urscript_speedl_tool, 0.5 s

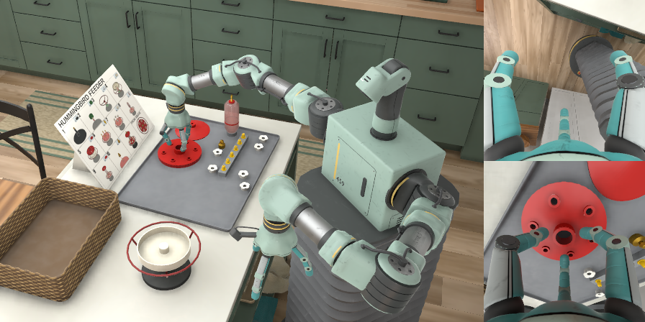R -221 1302 1725, 0 100 0, 100 0 -9, 56, tips 0 -36 146, 31 18 147, -31 18 147. L 86 1038 886, 0 100 0, -47 0 88, 142, tips 0 82 147, 71 -41 147, -71 -41 147. Base. Camera 1362, 1 63 78, 100 -1 0

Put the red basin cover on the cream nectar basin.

speedl(in_tool([0.001, -0.003, 0.037, 0.00, 0.00, 0.00]), a=5) # right
rq_move(155) # right
set_thumb([0.000, 0.000, 0.000]) # right
set_index([0.000, 0.000, 0.000]) # right
set_middle([0.000, 0.000, 0.000]) # right
speedl(in_tool([0.000, 0.000, 0.000, 0.00, 0.00, 0.00]), a=5) # left
rq_move(0) # left
set_thumb([0.000, 0.000, 0.000]) # left
set_index([0.000, 0.000, 0.000]) # left
set_middle([0.000, 0.000, 0.000]) # left
set_base([0.000, 0.000, 0.000])
